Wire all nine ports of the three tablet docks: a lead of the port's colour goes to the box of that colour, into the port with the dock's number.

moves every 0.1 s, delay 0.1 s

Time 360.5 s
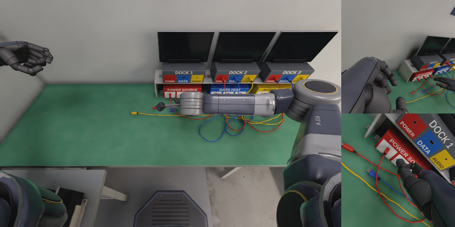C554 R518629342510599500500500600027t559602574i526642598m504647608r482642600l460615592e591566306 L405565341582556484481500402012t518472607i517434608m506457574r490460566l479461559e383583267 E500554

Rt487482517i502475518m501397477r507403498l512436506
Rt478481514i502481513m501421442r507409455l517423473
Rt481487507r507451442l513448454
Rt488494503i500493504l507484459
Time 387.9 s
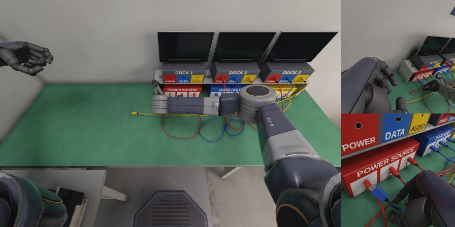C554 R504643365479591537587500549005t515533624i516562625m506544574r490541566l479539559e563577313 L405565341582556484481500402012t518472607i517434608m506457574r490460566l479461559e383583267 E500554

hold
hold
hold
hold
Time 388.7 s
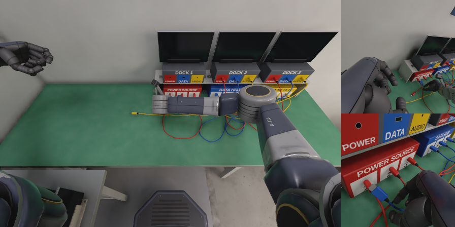C554 R504643365479591537587500549005t515533624i516562625m506544574r490541566l479539559e563577313 L405565341582556484481500402012t518472607i517434608m506457574r490460566l479461559e383583267 E500554

Rt500503500i500497500
R501499499t500504500i500496500
Rt500504500
Rt500504500i500496500
R501499499t500504500i500496500
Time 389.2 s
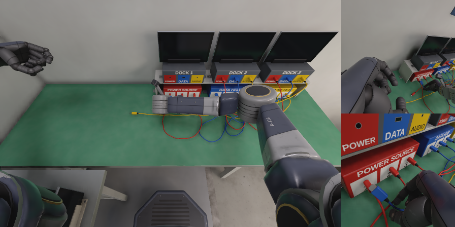C554 R504643365479591537587500549000t515536624i516558625m506544574r490541566l479539559e563577313 L405565341582556484481500402012t518472607i517434608m506457574r490460566l479461559e383583267 E500554

Rt500504500i500496500
Rt500504500i501495500
R501499499t500504500i501495500
Rt500506500i501494499
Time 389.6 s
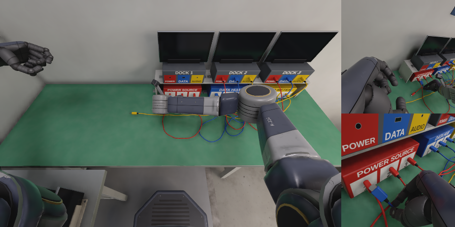C554 R504642365479591537587500549000t515539624i516555626m506544574r490541566l479539559e563577313 L405565341582556484481500402012t518472607i517434608m506457574r490460566l479461559e383583267 E500554

Rt500506499i501493498
Rt500507499
Rt500505498
Rt501510496i502489496m500500498r500500498l500500499
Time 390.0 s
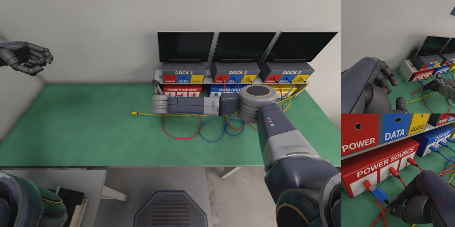C554 R504642365479591537587500549000t515541625i516553626m506544574r490541566l479539559e563577313 L405565341582556484481500402012t518472607i517434608m506457574r490460566l479461559e383583267 E500554

Rt501514495i502485495m500500497r500500497l500500497
Rt501514495m500500497
Rm500500497r500500497l501500497
Rm500500497r499500497
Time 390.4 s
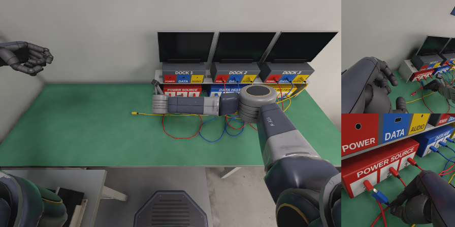C554 R504642365479591537587500549000t515543625i517552626m506544571r491541563l479540557e563577313 L405565341582556484481500402012t518472607i517434608m506457574r490460566l479461559e383583267 E500554

Rm500500497l501501498
Rm500500497r500500497l500500498
Rm500500497l500500498
Rm500500497r500501497l500500498
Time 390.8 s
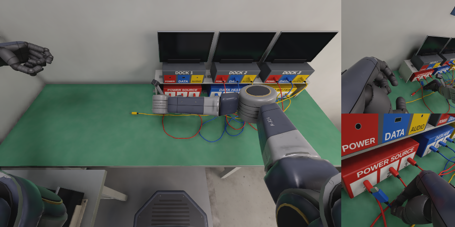C554 R504642365479591537587500549000t514542625i517551626m506544568r490540560l479540555e563577313 L405565341582556484481500402012t518472607i517434608m506457574r490460566l479461559e383583267 E500554

Rm500500497l500501498
hold
Rm500501498r500501499l500501499
Rr500501499l500501499
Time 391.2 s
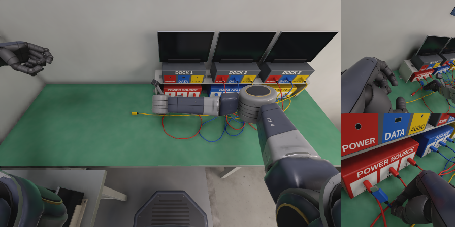C554 R504642365479591537587500549000t514542625i517551626m506544564r490541557l479541552e563577313 L405565341582556484481500402012t518472607i517434608m506457574r490460566l479461559e383583267 E500554

hold
hold
Rt502510496i502490496m500500501l500500501
Rt502501498i501499499m500499505r500499504l500500503
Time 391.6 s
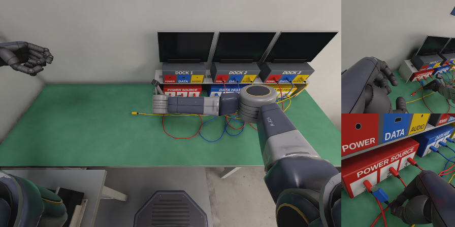C554 R504642365479591537587500549000t514542625i517551626m506545563r490542556l478542551e563577313 L405565341582556484481500402012t518472607i517434608m506457574r490460566l479461559e383583267 E500554

Rt501492500i499508500m500500506r500497505l501498506
Rt501490500i499510500m500498508r500499507l501498507
Ri498509500m500499507
Ri499505500m500499504r500501503l500499503
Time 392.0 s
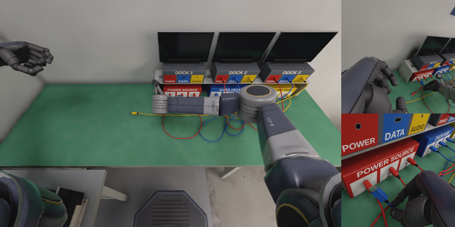C554 R504642365479591537587500549000t515536624i516557625m506544569r490540562l479540557e563577313 L405565341582556484481500402012t518472607i517434608m506457574r490460566l479461559e383583267 E500554

Rm500500502r500500502
Rm500501501
Rr500500501
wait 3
R501500499
R501501500
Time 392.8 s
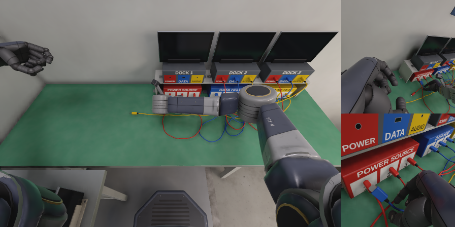C554 R504642365479591537587500549006t515532624i515562625m506544574r490540566l479539560e563577313 L405565341582556484481500402012t518472607i517434608m506457574r490460566l479461559e383583267 E500554

R500503500
R500503500
hold
R501500500
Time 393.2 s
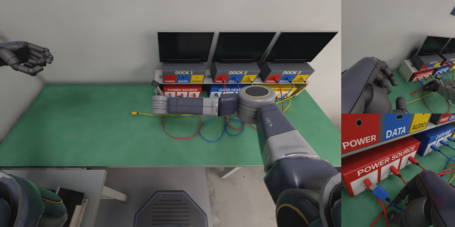C554 R504643365479591537587500549006t515532624i515562625m506544574r490540566l479539560e563578312 L405565341582556484481500402012t518472607i517434608m506457574r490460566l479461559e383583267 E500554

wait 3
Rt500504500i501495500
hold
Rt500504500
Rt500504500i500495500
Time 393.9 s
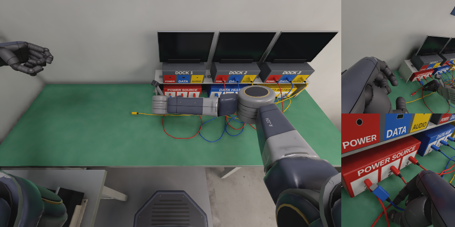C554 R504644366479591537587500549003t515534624i516560626m506544574r490540566l479539560e563578312 L405565341582556484481500402012t518472607i517434608m506457574r490460566l479461559e383583267 E500554

Rt500504500
Rt500504500i501495500
Rt500504500i501494499
Rt500505500
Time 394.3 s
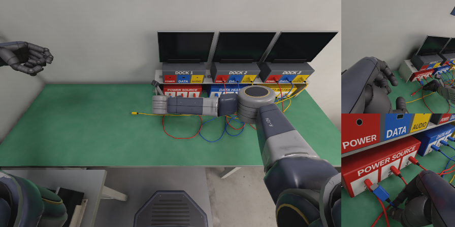C554 R504644366479591537587500549000t515538625i516555626m506544574r490540566l479539560e563578312 L405565341582556484481500402012t518472607i517434608m506457574r490460566l479461559e383583267 E500554

Rt500507499i501494498
Rt500508499
Rt500506498
Rt501510496i502489496m500500498r500500499l500501498
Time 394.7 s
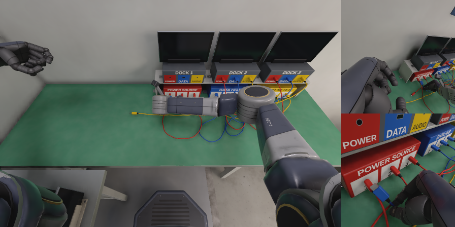C554 R504644366479591537587500549000t515540625i517554626m506544574r490540566l479539560e563578312 L405565341582556484481500402012t518472607i517434608m506457574r490460566l479461559e383583267 E500554

Rt501515494i502483494m500500497r500500497l501500497
Rt501517493i502482493m500500497l501501497
Rm500500497r500500497l501501497
Rm500500497r500500497
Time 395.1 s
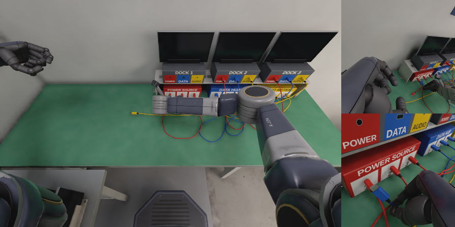C554 R504644366479591537587500549000t515540625i516552626m506544572r490540563l479539557e563578312 L405565341582556484481500402012t518472607i517434608m506457574r490460566l479461559e383583267 E500554

Rm500500497l500500498
Rm500500497r500500497l500500498
Rm500500497l500500498
R501496497m500500497r500501497l500501498
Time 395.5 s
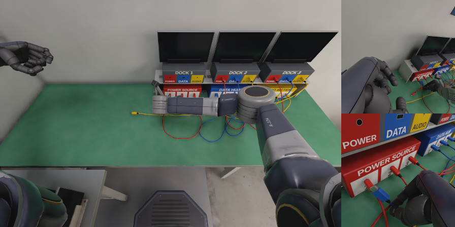C554 R504644366479591537587500549000t516540625i517552626m506544568r491540560l479540554e563578312 L405565341582556484481500402012t518472607i517434608m506457574r490460566l479461559e383583267 E500554

R501490495500499500500m500500497l500501498
R501485494500498500500m500500497
R500484493500497500500t501516494m500501498r499501499l500501499e504491502
R499485492500497500500r499501499l500501499e504490502
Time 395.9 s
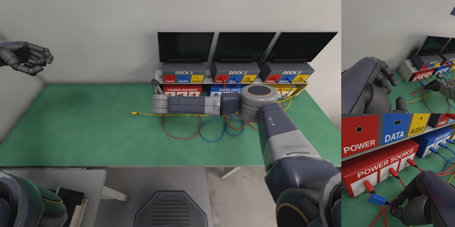C554 R504641364479591537587500550000t516541625i517552626m506544565r491541557l479541552e564576313 L405565341582556484481500402012t518472607i517434608m506457574r490460566l479461559e383583267 E500554

R499485491500496500500m500501499
R497487490500494500500r500501499
R495490490500492500500
R494494490500491500500
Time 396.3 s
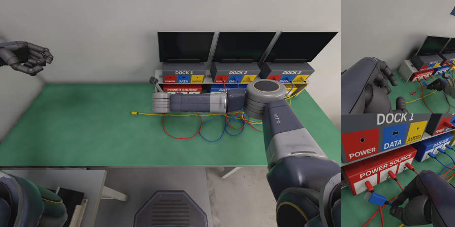C554 R503634361476591535583500556000t516541625i517552626m506545563r490542556l478542551e567572313 L405565341582556484481500402012t518472607i517434608m506457574r490460566l479461559e383583267 E500554

R494495489500491501500
R494495489500491501500
R494496489500491500500e504495500
R494496489500491500500e504494500
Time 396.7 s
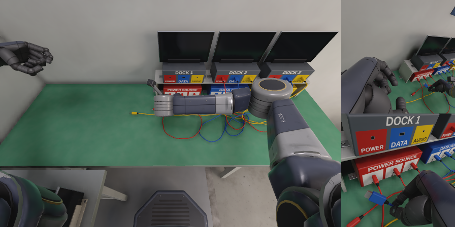C554 R500632357472591532576501565000t516541625i517552626m506545563r490543556l478542551e570571313 L405565341582556484481500402012t518472607i517434608m506457574r490460566l479461559e383583267 E500554

R494495489500491500500e504495500
R494496489500491500500e504496500
R493498490500491500500
R493499491500491500500
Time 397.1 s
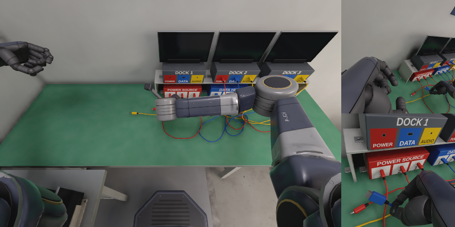C554 R496630352468591527565500576000t516541625i517552626m506545563r490543556l478542551e571569313 L405565341582556484481500402012t518472607i517434608m506457574r490460566l479461559e383583267 E500554

R493500490500491501500
R493501490501492501500
R492503491500492500500
R492505491500492500500
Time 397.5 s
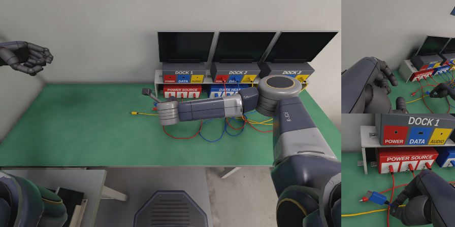C554 R493630348464590523554500584000t516541625i517552626m506545563r490543556l478542551e573569313 L405565341582556484481500402012t518472607i517434608m506457574r490460566l479461559e383583267 E500554

R492505491500492500500e500500500
R492506491500493500500e498498501
R492506492500493500500
R492506492500492500500
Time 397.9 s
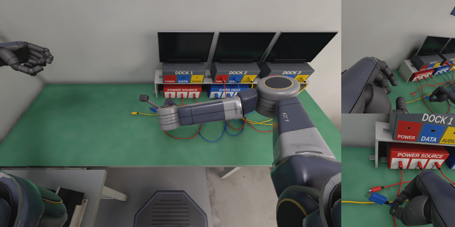C554 R489633344462591518544500590000t516541625i517552626m506545563r490543556l478542551e572569313 L405566341582556484481500402012t518472607i517434608m506457574r490460566l479461559e383583267 E500554

R493506492500492501500
R493506491500493501500
R492507491500493500500
R493509493500494500500
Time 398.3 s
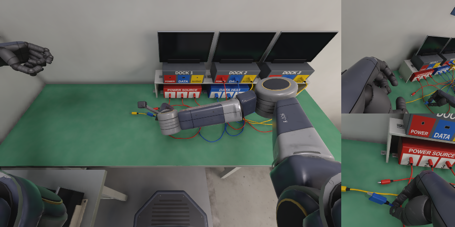C554 R485636341460590514533501594000t516541625i517552626m506545563r490543556l478542551e572570312 L405566341582556484481500402012t518472607i517434608m506457574r490460566l479461559e383583267 E500554

R495512494500495500500
R497514496e496505500
R499514497
R500512498
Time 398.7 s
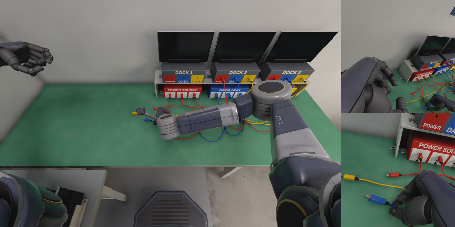C554 R482641338459591511526501596000t516541625i517552626m506545563r490543556l478542551e571573312 L405566341582556484481500402012t518472607i517434608m506457574r490460566l479461559e383583267 E500554

R500512498
R500509498
hold
hold
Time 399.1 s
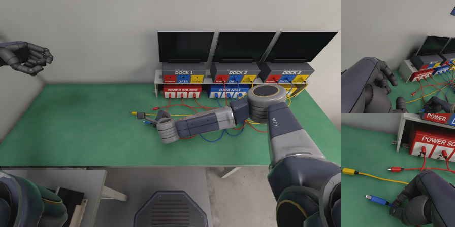C554 R482646338459591511526501596000t516541625i517552625m506545563r490543556l478542551e570576312 L405565341582556484481500402012t518472607i517434608m506457574r490460566l479461559e383583267 E500554

hold
hold
R501499500501499500500
R501499500501498500500
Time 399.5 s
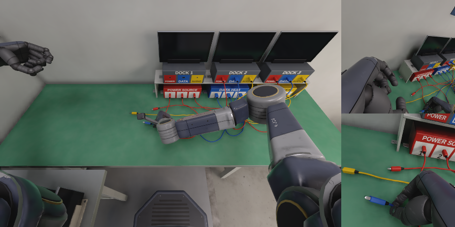C554 R482647338459591511526501596000t516541625i517552625m506545563r490543556l478542551e569576312 L405565341582556484481500402012t518472607i517434608m506457574r490460566l479461559e383583267 E500554

R501499499501497500500
R501499498501496500500
R501499498501496501500
R501500499502497501500e502495501
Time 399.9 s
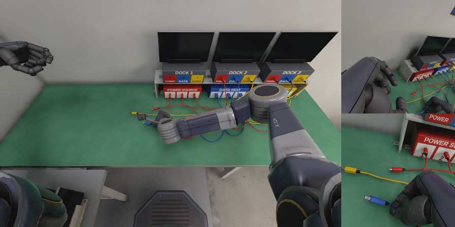C554 R482647338459591510522499598000t516541625i517552625m506545563r490543556l478542551e571576312 L405565341582556484481500402012t518472607i517434608m506457574r490460566l479461559e383583267 E500554

R501500499502497500500
R500499499501496500500
R500499499501496500500t501512496i502489496
R501499499501496500500
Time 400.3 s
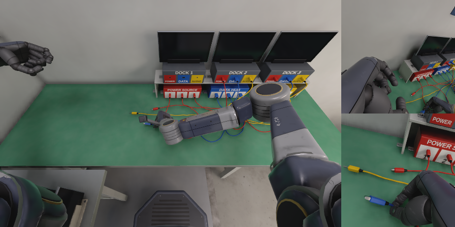C554 R482647337458590510518497598000t516541625i517552625m506545563r490543556l478542551e571574312 L405565341582556484481500402012t518472607i517434608m506457574r490460566l479461559e383583267 E500554

R501499498501497500500
R501499499502497501500
R501500499502496501500i502488496
R501500498501496500500t500513495
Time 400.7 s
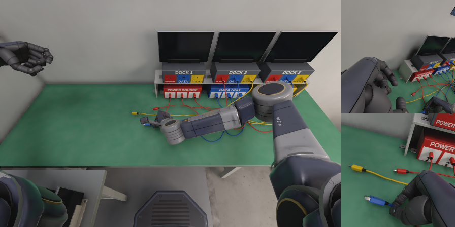C554 R482646337457590509511495599000t516540625i517552626m506545563r490543556l478542551e573574312 L405565341582556484481500402012t518472607i517434608m506457574r490460566l479461559e383583267 E500554

R501499498501496500500t500514495i502488495
R500499499501497500500t500511497i501492497
R500499499501497500500m500500501
R501499499502496500500
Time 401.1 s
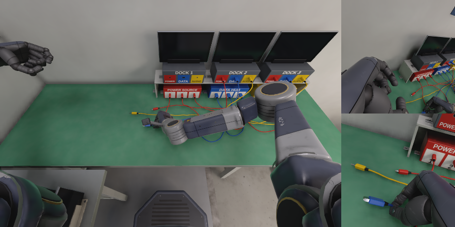C554 R482646337457590508506494600000t516540625i517551626m506545563r490543556l478542551e574573311 L405565341582556484481500402012t518472607i517434608m506457574r490460566l479461559e383583267 E500554

R501499499502496501500i501490497
R501499498501496501500t500510496
R501500498501497500500t500511496
R500500499502497500500i502489496m500500499
